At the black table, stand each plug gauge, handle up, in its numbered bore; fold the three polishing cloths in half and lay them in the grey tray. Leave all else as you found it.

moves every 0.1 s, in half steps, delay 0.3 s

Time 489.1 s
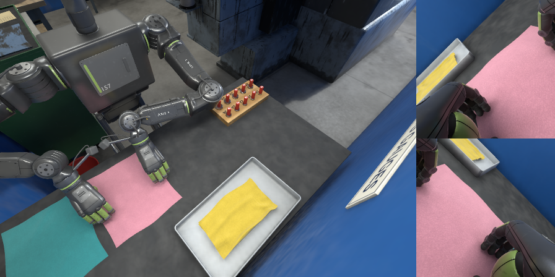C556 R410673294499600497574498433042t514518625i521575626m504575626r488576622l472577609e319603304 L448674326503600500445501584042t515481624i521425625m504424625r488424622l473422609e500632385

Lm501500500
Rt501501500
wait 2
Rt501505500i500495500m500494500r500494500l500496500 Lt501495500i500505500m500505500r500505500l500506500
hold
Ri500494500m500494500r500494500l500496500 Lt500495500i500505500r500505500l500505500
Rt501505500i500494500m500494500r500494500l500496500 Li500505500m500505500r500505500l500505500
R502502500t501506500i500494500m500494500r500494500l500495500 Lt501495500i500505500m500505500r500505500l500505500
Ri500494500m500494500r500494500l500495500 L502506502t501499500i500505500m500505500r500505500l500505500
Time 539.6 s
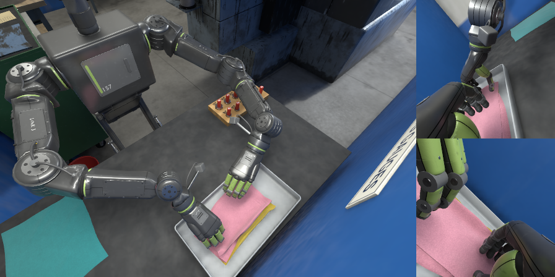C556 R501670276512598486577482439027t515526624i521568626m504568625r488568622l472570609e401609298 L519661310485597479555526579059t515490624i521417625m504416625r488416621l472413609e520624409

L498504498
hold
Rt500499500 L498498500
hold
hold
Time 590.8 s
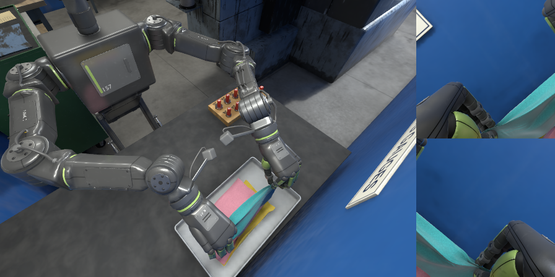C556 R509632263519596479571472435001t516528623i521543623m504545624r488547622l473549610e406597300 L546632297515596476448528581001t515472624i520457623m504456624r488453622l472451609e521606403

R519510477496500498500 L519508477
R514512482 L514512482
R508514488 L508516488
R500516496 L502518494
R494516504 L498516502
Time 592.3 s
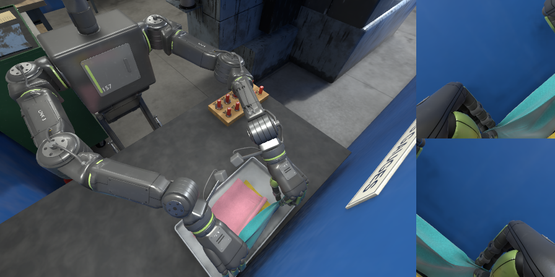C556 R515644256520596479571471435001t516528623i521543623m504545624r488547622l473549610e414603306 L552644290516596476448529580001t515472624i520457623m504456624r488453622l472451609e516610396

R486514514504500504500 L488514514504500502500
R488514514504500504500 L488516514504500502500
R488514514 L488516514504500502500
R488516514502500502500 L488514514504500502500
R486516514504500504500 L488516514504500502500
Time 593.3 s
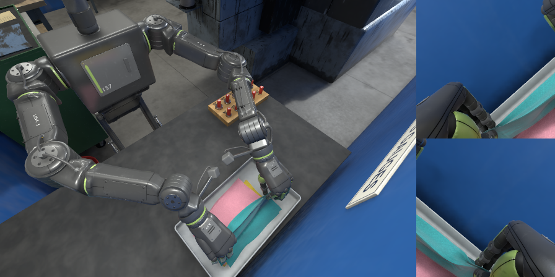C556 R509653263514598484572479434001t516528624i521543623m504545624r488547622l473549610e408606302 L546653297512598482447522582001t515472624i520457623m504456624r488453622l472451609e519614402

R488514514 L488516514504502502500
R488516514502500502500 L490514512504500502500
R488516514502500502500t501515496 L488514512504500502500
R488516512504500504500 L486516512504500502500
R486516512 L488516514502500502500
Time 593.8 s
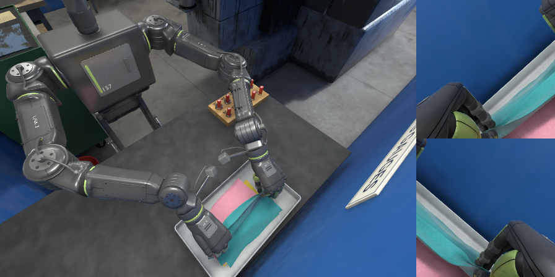C556 R506658267511599487572483433001t516528624i521543623m504545624r488547622l473549610e406608301 L543658300510598485447518583001t515472624i520457623m504456624r488453622l472451609e520616404

R488514514502500502500 L490514514502500502500
R488512512502500504500 L490512512504500502500
R490510512504500504500 L490510512504500502500
R490510512 L490510512502500502500
R490508510502500502500 L490508512502500502500e502498502
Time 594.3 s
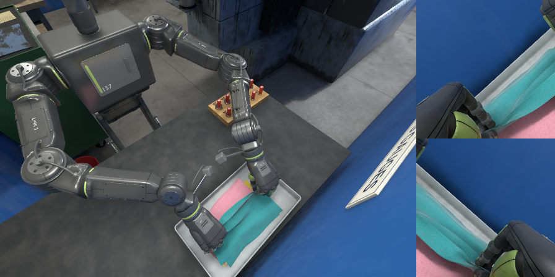C556 R503663270508599489573486433001t516528624i521543623m504545624r488547622l473549610e404610300 L541663304508599488446514583001t515472624i520457623m504456624r488453622l472451609e520618406

R490506510502500502500 L490508510504500502500
R490506510502500502500 L492504508
R492506508 L492504508502500502500
R494502506 L494502506
R494500504 L496500504
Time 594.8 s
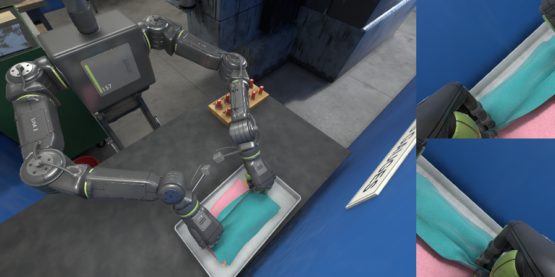C556 R501666273506599491573490432001t516528624i521543623m504545624r488547622l473549610e403610299 L538667306506599491446511583001t515472624i520457623m504456624r488453622l472451609e521619408

hold
R498498502 L498498502
hold
hold
hold
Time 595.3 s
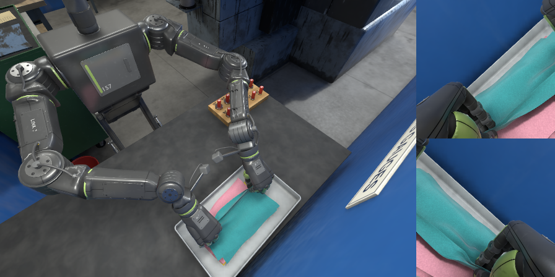C556 R500667274505600492573491432001t516528624i521543623m504545624r488547622l473549610e402611299 L537668307505600492446509583001t515472624i520457623m504456624r488453622l472451609e521619409

R496498502i499495498r500501500 L496498504
R494498504t501511498i500503501m500503500r499506500l499505500 Lt501489497i501498500m500496500r499494501l499495501
R494498506t500502500i501514503m500511501r499515501l497515501 L494498506t500498500i502484503m500486502r500488501l499485501
R494496506t499495501i500523502m500522501r499522500l498521500 L494496506t500504501i501479503m500477502r499479500l500478501
R492496508t499492501i500521501m500518500r500517500l500515500 L492496508t500507501i500478501m500482500r500484499l501485500
R490496510i499515500m500513500r501510499l501508499 L490496510i500485500m500488499r501490499l501494499
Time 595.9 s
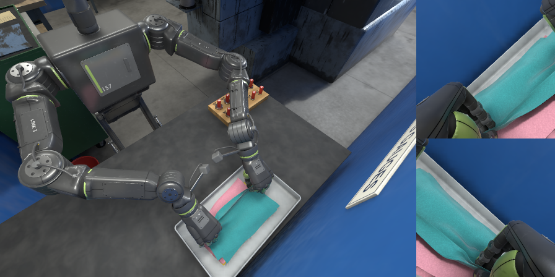C556 R499667274505600492573491432001t516529624i521545624m504546624r488548622l473550609e402611299 L537668308505600492446509583001t515472624i520456623m504455624r487452622l472450609e521619409

R490498512m500506500l502505499 L490496510t500503500m500494499r501495500l501496499
R490496512i500502500 L490496512m500497500
R490494512m500501500 L490494512
R490490512 L490490512
R490488510 L490486510
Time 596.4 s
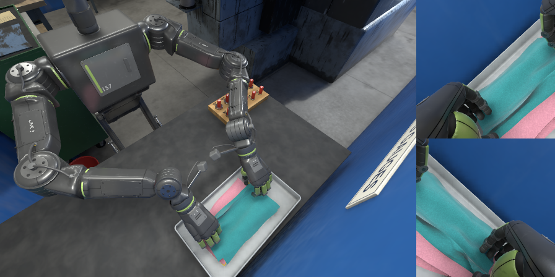C556 R498667276505600492573491432031t515524624i521570626m504569625r487570622l472570609e400611298 L535668310505600492446509583030t515476624i521431626m504431625r488431622l472431610e522620411

R490484510 L490482510
R490476508502500500500 L492478510
R492470508 L492472508
R494466508 L492468508
R494466508 L492466506
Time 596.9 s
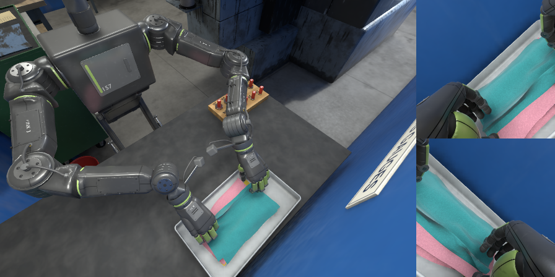C556 R496665279505600492573491432032t515523624i521570626m504570625r488570621l473573609e398609296 L533665312505600492446509583032t515477624i521430626m504430625r488430622l472428609e523619414

R494464506 L494464506
R494466504 L496466506
R496472504 L496472504
R496480504 L496478502
R498488502 L496486502
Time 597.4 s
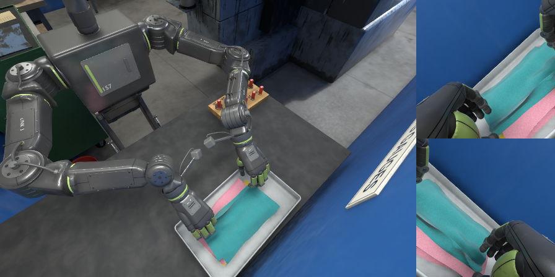C556 R494657281505600493573491432032t515523624i521570626m504570625r488570621l473573609e396605295 L532657314505600492446509583032t515477624i521430626m504430625r488430622l472428609e524616415

hold
hold
R498498502
Rt500495500i500506500m500506500r500506500l500506500 Lt500506500i500494499m500494500r500494500l500494500
R494496502t500487500i500514500m500514500r500512500l500512500 L498496504t500514500i500486499m500486500r500488500l501488500e502492500
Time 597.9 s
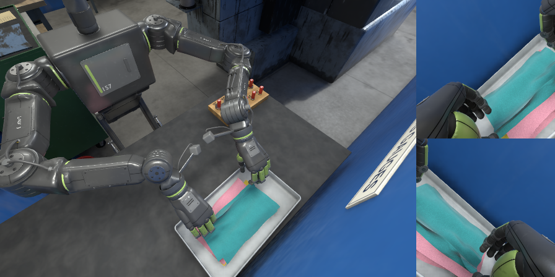C556 R494652281505600493573491432032t515523624i521570626m504570625r488570621l473573609e396603295 L531653315505600492446509583032t515477624i521430626m504430625r488430622l472428609e525614415

R488494504t500487500r500512500 L496494510i500487500r500488500
R482492505r500509500 L494492516498502498500r500491500
R478490505498498498500r500504500l500503500 L489490520l499496500
R470490507 L487490526l499497500
R464488509498498498500 L487486532498502498500
R458486509498498496500 L485484540496504498500
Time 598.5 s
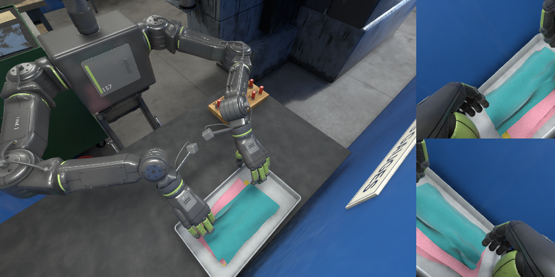C556 R491652282505600492573491433058t515510624i521584626m504584625r488584622l473584609e394603294 L530652317506599491446510584059t515490624i521416625m504416625r488416622l473416609e525613417

R452484511498498496500 L483482546
R448482513498496496500 L481482549498502498500
R448482515498496498500 L481484549496504498500
R446482512498496498500 L481484549496504498500
R446482512498496496500 L481482549496504498500
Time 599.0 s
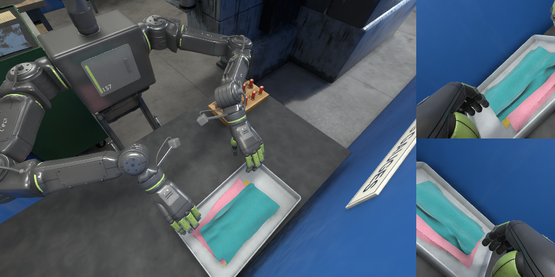C556 R481648284509599490574487435059t515509624i521584626m504584625r488584622l472586609e383602291 L527648327507599489448513584060t515491624i521416625m504416625r488415622l472413609e528612427

R446482512498498496500 L481480549
R448482513498498498500 L481480549498502498500e501486544
R450484513498496498500 L483482546496504498500e499484544
R452484513498496496500 L485484544
R458486511 L485486540498502500500
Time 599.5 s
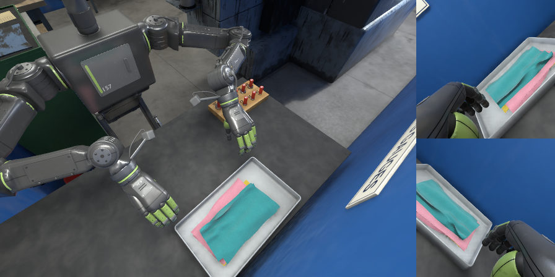C556 R466644287513598488576483437059t515509624i521584626m504584625r488584622l472586609e368600289 L522644340509598485451517585060t515491624i521416625m504416625r488415622l472413609e529611440

R464488509500498498500 L487488534498502498500
R472490507 L489490528498502498500
R478492505500498500500 L491492522
R484494504 L494494514
R490496502 L496496508
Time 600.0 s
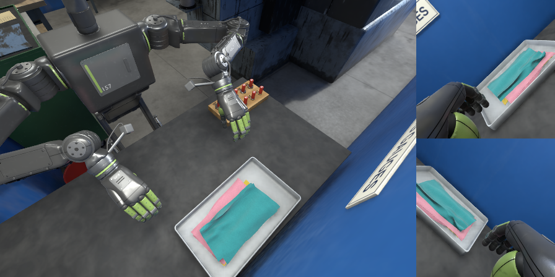C556 R455640290516598487577480439059t515509624i521584626m504584625r488584622l472586609e355599290 L518640351510598482453521586060t515491624i521416625m504416625r488415622l472413609e528609452

R496496502498500498500 L498496504
R498498502
R498498502500500500500
hold
hold
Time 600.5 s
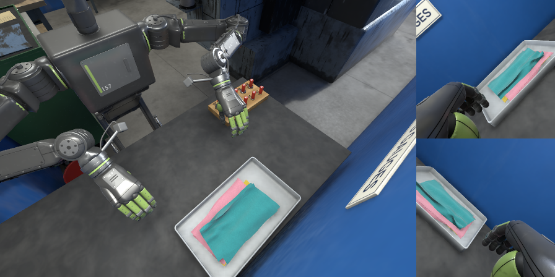C556 R453639291516598486577479440059t515509624i521584626m504584625r488584622l472586609e351599291 L517640353510598482454521586060t515491624i521416625m504416625r488415622l472413609e527608455

R496498500t500495500i500506500m500506500r500506500l500506499 L494498500t500505500i500494500m500494500r500495500l500495499
R494498500t500483500i500517500m500518500r500517500l500515495 L490498498t500517500i500483500m500482500r500485499l500486495
R492498502t500481499i500518499m500520500r500520500l500517493 L484496496t500518499i500482499m500479500r500479499l500486494
R490498502t500485498m500515500 L478496495t500516498i500488499
R486496502i500507498r500507500 L470496493i500493499r500492500l500494497
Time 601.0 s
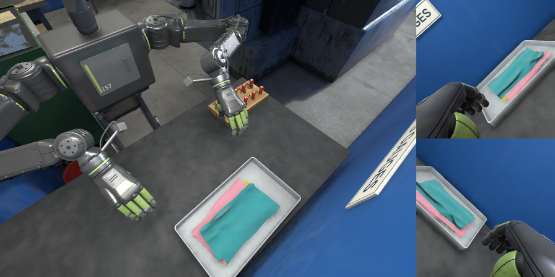C556 R452639290516598487577479440066t515507624i521587626m504587625r488588622l472590609e351599291 L517640353510598482454521586066t515493624i521412626m504413625r488412622l472410609e527608455

R482496501 L464496489502502502500
R480494501502500502500r500501500 L458496487t500501500
R478494499t500499500 L452494487502500500500
R478494499 L450494487502500500500
R478496501 L452496485502500502500
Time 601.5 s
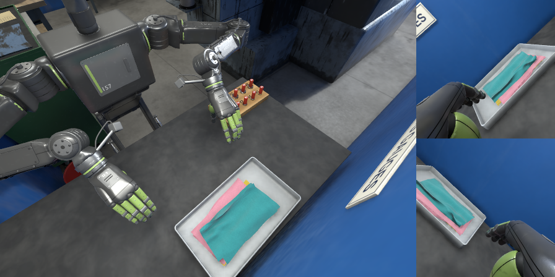C556 R449639291516598487577479440096t515489623i521606624m504606626r487607622l472605602e348599291 L510639351509598482454520587096t515512623i521395625m504394625r488393622l472397603e528609449

R478496501 L452496485502500502500e498496444
R478494501500500502500 L450494485502500500500e498492442
R478494501 L452494487502500500500
R478494501 L452496487502500502500
R478494501502500500500 L452496487504500502500
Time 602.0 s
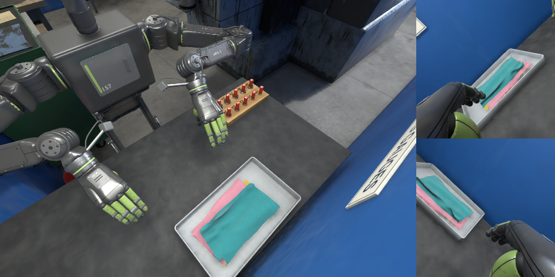C556 R443638290515598488577481440096t515488623i521606624m504606626r487607622l472605602e342599293 L497638346508598484454518587096t515512623i521396625m504394625r488393622l472396603e529609436

R480496501 L454496487
R482496501 L460496489
R484496504500500502500 L466496491
R488496502 L472496493502500502500
R492496502 L478496495
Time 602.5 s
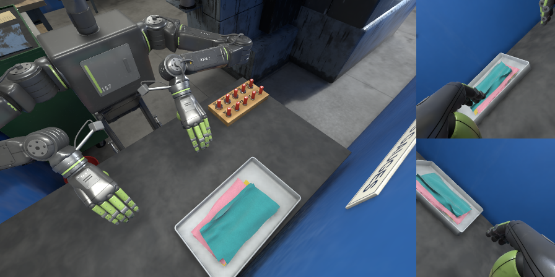C556 R437637290514598489578482440096t515488623i521606624m504606626r487607622l472605602e336599295 L484638342508599486453516587096t515512623i521396625m504394625r488393622l472396603e527608420

R494496504 L486496498
R496496504 L492498500
L496498502
hold
R500498502
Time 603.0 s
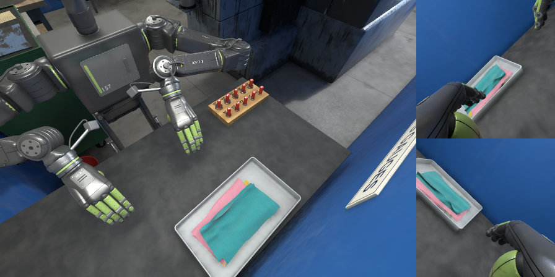C556 R435637290513598489578482440096t515488623i521606624m504606626r487607622l472605602e333599296 L478637340507599487453514587096t515512623i521396625m504394625r488393622l472396603e524608412

hold
hold
hold
R502498504 L502498502
L504500504
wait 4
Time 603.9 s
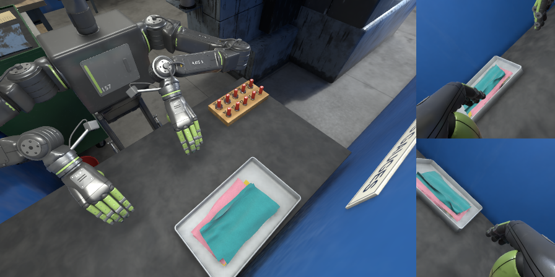C556 R435637290513598489578482440096t515488623i521606624m504606626r487607622l472605602e333599296 L478637340507599487453514587096t515512623i521396625m504394625r488393622l472396603e524608412

hold
hold
hold
hold
hold
